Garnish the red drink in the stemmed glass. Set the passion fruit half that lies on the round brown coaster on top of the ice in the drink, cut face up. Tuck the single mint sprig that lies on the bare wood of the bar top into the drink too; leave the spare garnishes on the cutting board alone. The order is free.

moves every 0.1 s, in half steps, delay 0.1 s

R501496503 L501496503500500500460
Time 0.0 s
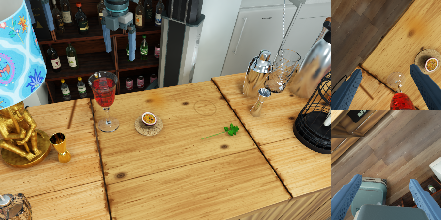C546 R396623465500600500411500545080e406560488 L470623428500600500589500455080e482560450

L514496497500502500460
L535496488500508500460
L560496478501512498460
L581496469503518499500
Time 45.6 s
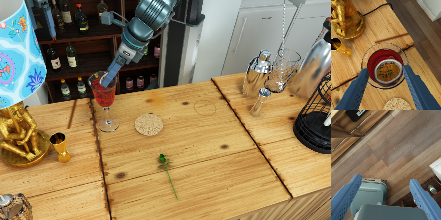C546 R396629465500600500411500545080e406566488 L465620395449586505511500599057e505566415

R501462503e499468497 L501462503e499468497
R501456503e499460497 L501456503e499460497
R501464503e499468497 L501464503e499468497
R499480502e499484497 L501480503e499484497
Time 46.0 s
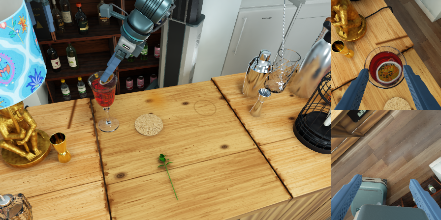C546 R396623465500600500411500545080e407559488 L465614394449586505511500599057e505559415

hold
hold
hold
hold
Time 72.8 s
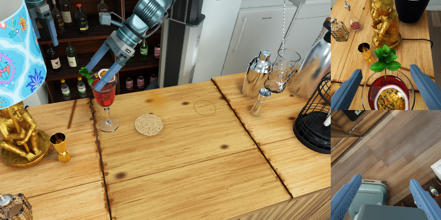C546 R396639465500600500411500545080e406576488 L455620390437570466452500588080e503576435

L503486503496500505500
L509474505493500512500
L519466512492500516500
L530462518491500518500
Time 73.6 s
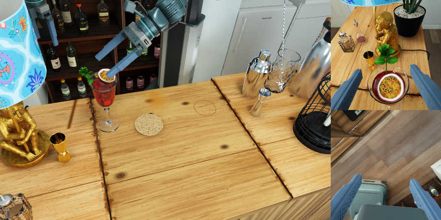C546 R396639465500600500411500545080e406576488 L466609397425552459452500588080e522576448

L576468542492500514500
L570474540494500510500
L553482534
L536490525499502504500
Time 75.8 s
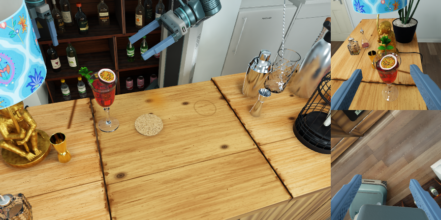C546 R396639465500600500411500545080e406576488 L485603407420542457453500588080e539576458

done
